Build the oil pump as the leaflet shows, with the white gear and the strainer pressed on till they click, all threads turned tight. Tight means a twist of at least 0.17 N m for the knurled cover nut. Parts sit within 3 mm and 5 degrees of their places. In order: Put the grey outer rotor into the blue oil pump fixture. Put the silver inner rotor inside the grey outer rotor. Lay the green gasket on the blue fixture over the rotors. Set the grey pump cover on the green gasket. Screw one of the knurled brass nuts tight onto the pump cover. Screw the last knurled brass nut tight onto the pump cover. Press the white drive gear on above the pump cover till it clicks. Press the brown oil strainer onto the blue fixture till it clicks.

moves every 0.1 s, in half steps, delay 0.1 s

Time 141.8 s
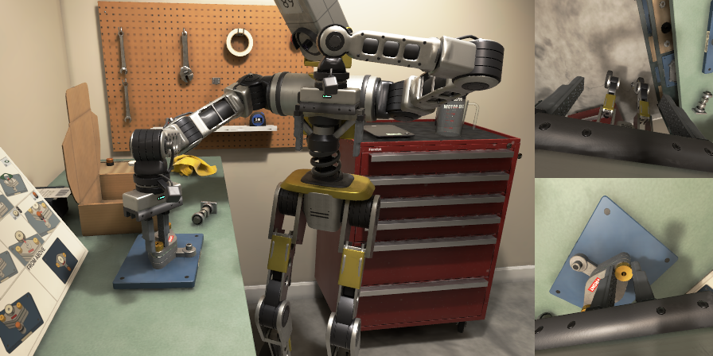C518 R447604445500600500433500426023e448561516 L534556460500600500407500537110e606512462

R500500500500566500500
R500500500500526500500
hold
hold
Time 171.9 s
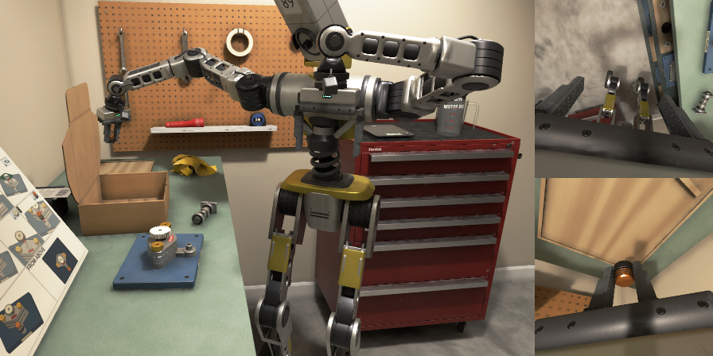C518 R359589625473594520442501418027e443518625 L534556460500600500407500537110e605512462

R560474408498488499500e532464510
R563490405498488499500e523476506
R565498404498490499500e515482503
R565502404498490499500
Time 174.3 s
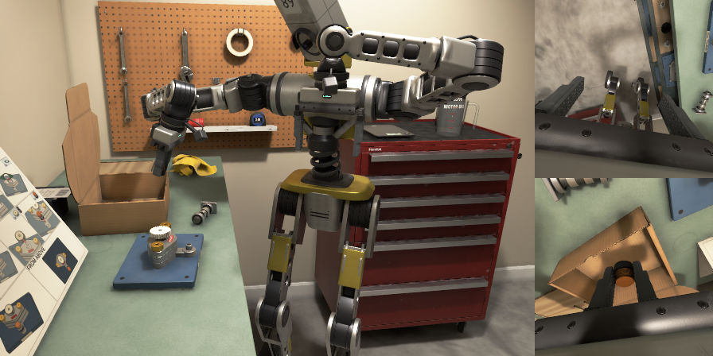C518 R434585509468595505486500401027e418550568 L534556460500600500407500537110e606512462

R557518403498488499500e524478398
R555520402498488499500e530474402
R553522401498488499500e536468408
R552524400498488499500e545474410
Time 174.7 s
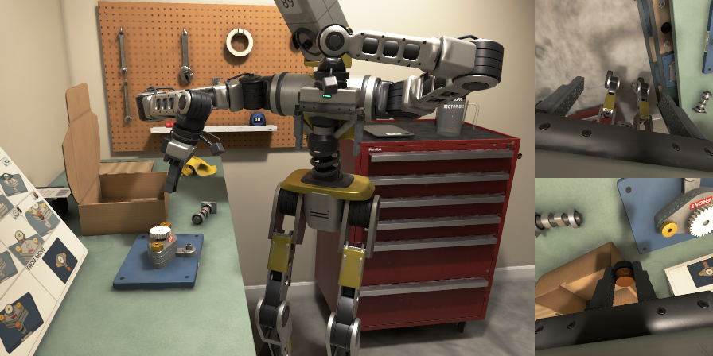C518 R445589488467594503495501400027e422546545 L534556460500600500407500537110e606512462

R550524401498488499500e553490412
R550526406498490499500e558506419
R544530418498490499500e555514433
R533538438498492499500e545518451
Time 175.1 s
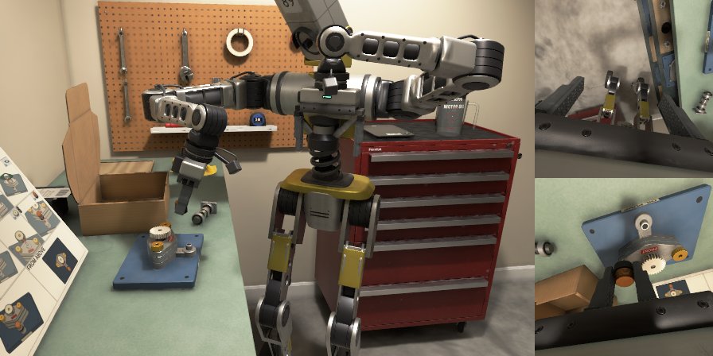C518 R456594467467594500502501400027e433543526 L534556460500600500407500537110e606511462

R518548466e526524476
R506554487e509524494
R501542498
R501528503
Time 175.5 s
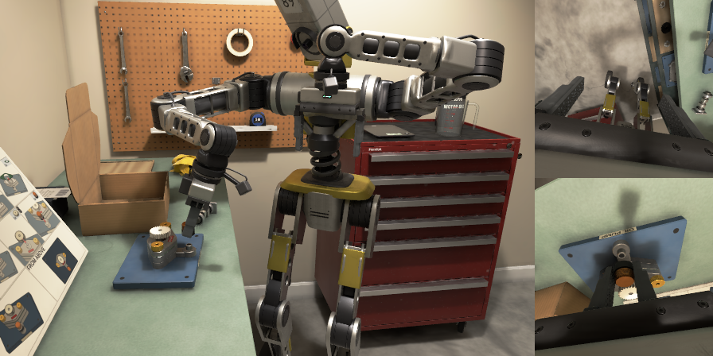C518 R460603458467595498506500400027e439547519 L534556460500600500407500537110e606512462

R499512502
hold
R500500500
hold
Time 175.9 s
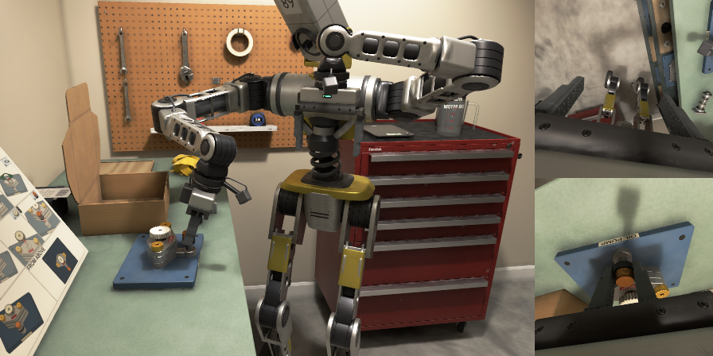C518 R460607458468595498506500400027e439548519 L534556460500600500407500537110e606512462

hold
R500506500
R500512500500500500490
R500516500
R500516500
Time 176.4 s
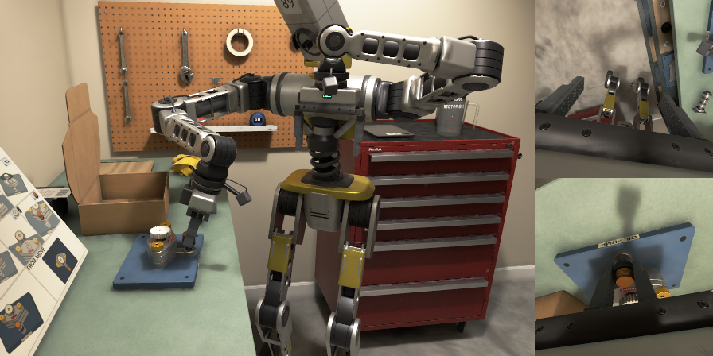C518 R460608458468595498506500400027e440549519 L534556460500600500407500537110e606512462

R500522500
R500532500
R497540501
R498532499
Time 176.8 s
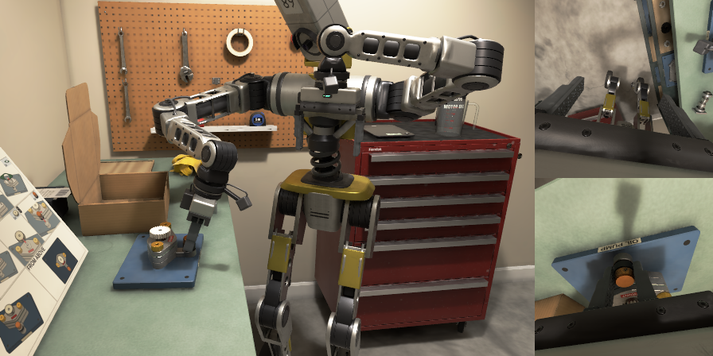C518 R460611458467594498506500400027e440550519 L534556461500600500407500537110e606512462

R498540499
R497548501
R497550501
hold
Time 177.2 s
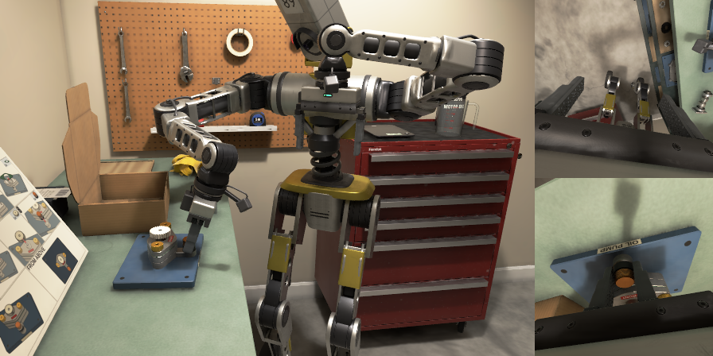C518 R460611458466594498505500400026e440551519 L535556461500600500407500537110e606512462

hold
R498532499
R500516500
R500504500
R500494500
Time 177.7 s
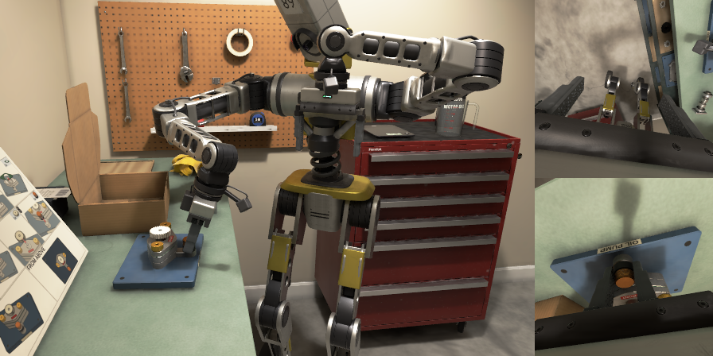C518 R460611458467594498505500400026e440551519 L534556461500600500407500537110e606512462

hold
R501492498
hold
hold
R501492498500500500510
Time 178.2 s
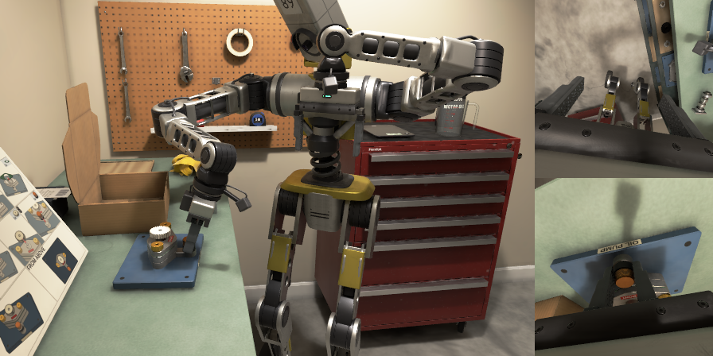C518 R460611458468595498506500400026e440551520 L534556460500600500407500537110e606512462

R500492500500500500509
hold
hold
hold
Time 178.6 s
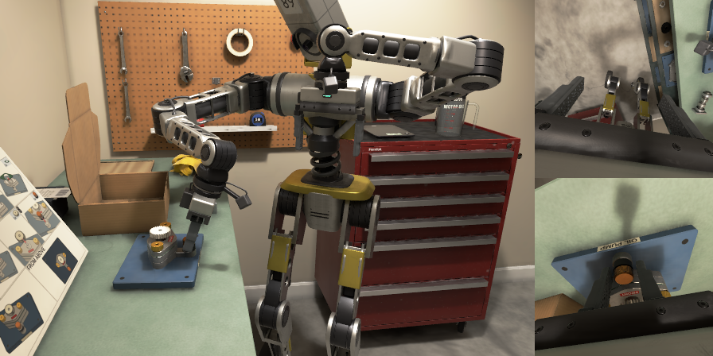C518 R460609458468595498506500400035e440550520 L534556460500600500407500537110e606512462

hold
hold
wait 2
R500482500
R500458500
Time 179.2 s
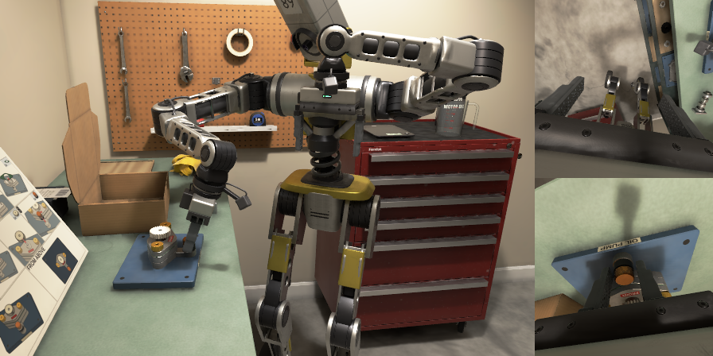C518 R460610458468595498506500400035e440550520 L534556460500600500407500537110e606512462

R502432501
R503420507500500500510
R506412519
R508414534500500500510e483438515 Le500498500
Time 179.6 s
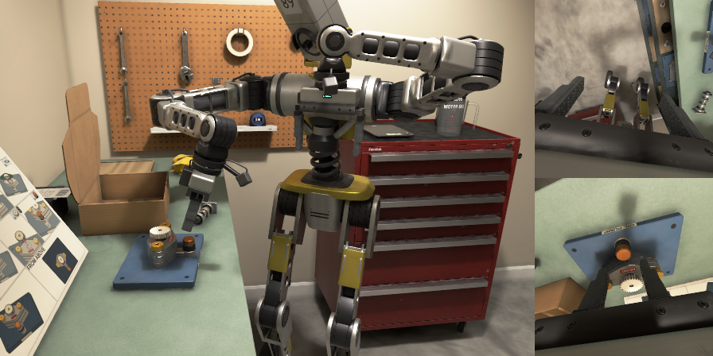C518 R461595459468595498506500400045e439544520 L534556460500600500407500537110e606512462

R510422543e480424523
R508432544502500501504e483426525
R507450536e491440520
R506466523e497452515
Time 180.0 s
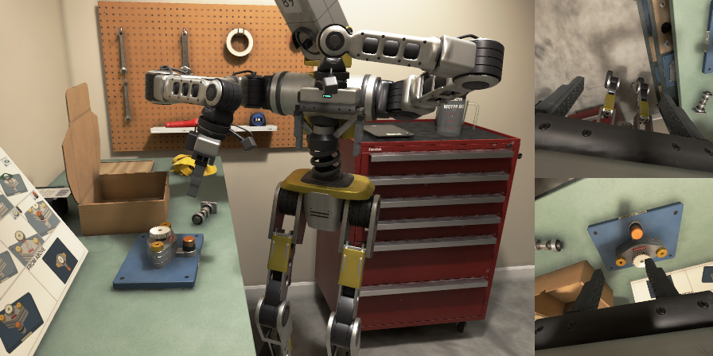C518 R463579468467594498506500400059e435530524 L534556460500600500407500537110e606511462

R504482512
hold
hold
hold
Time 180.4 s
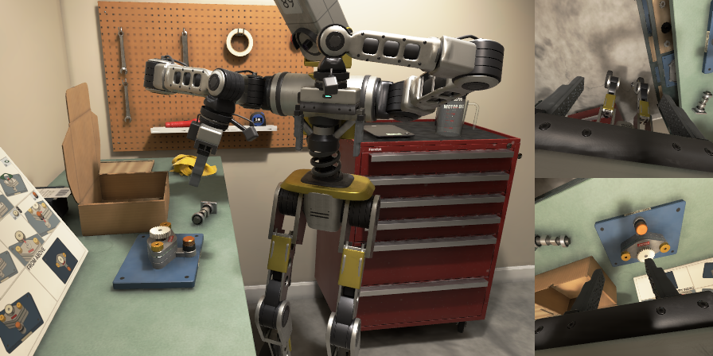C518 R463575470467594498506500400059e435524526 L534556460500600500407500537110e606512462

hold
hold
hold
hold
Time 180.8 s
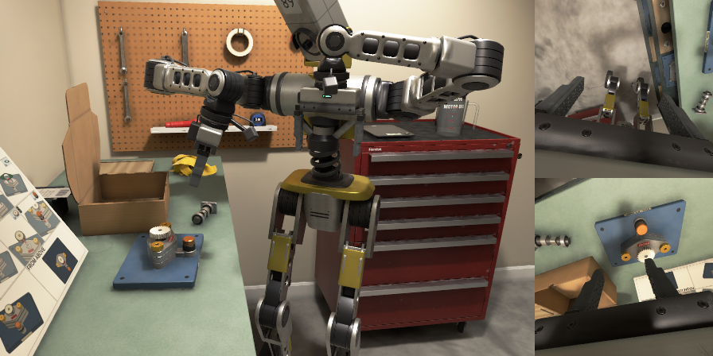C518 R463576470467594498506500400059e435524526 L534556460500600500407500537110e606512462

hold
hold
hold
hold
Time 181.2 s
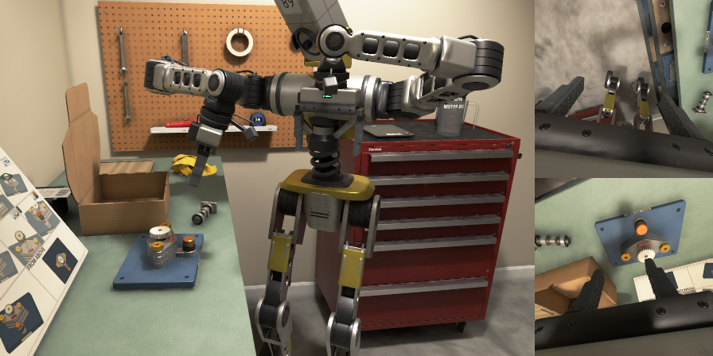C518 R463576470467594498506500400059e435524526 L534556460500600500407500537110e606512462

done
